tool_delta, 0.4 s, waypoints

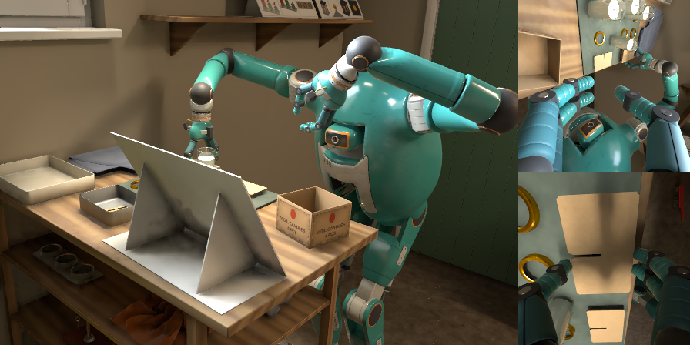R -173 494 1536, 0 100 0, 62 0 79, 76, tips 0 -50 146, 12 44 147, -12 44 147. L 116 243 1149, -43 70 57, -55 -71 45, 26, tips 0 23 145, 12 -21 147, -12 -21 147. Base. Camera 546, 1 32 95, 100 -4 0

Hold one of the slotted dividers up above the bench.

R470495396515485465485t500505500i500496500m500496500 L500500500500500500501t500500500i500500500m500500500 B500500500
